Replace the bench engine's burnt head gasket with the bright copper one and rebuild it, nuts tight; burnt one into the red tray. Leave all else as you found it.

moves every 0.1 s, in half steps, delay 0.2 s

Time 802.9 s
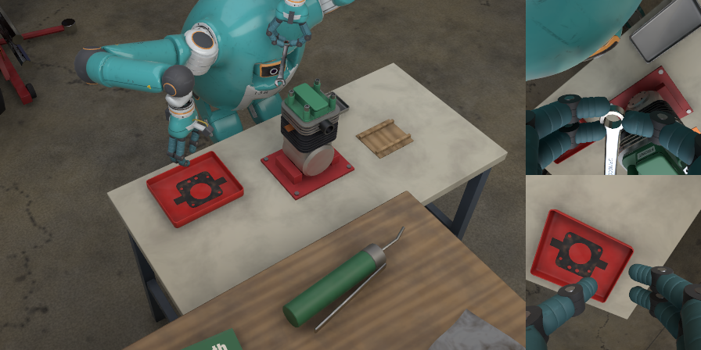C549 R453775507499600500456499410028t500477645i512522647m488522647e393737547 L514760602488599503599512494010t500515629i512489631m488487631e591705626

L493518511501484502500
L498512504
hold
L500500500
hold
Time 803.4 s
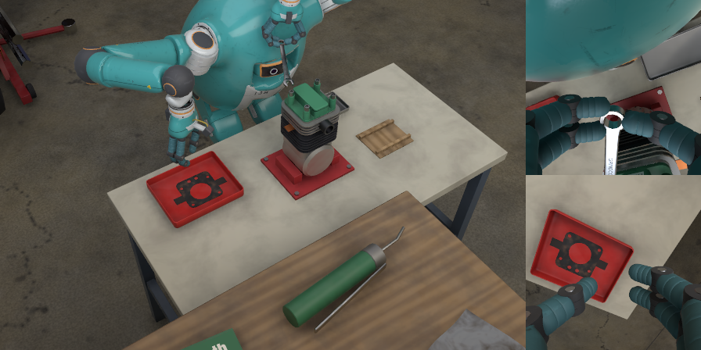C549 R453775507499600500456499410028t500477645i512522647m488522647e393737547 L511763605487599503598512514010t500515629i512489631m488487631e589701628

L500500500
L498502497
L499506494
L499508494
L499508494
hold
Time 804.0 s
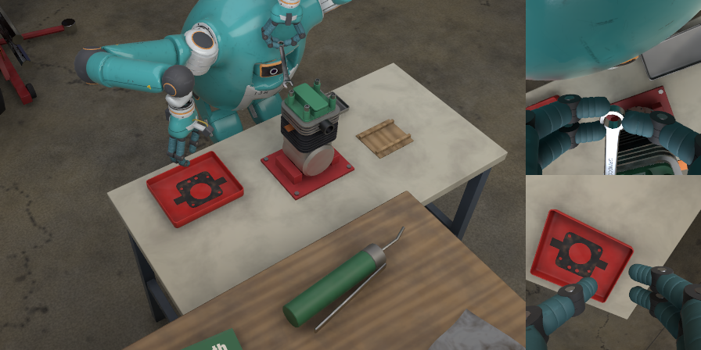C549 R453775507499600500456499410028t500477645i512522647m488522647e393737547 L510765604487599503598512514010t500515629i512489631m488487631e588702627

hold
L500500500
hold
L500500500502498499500
L502500496
L504500491
L505500488499500498500
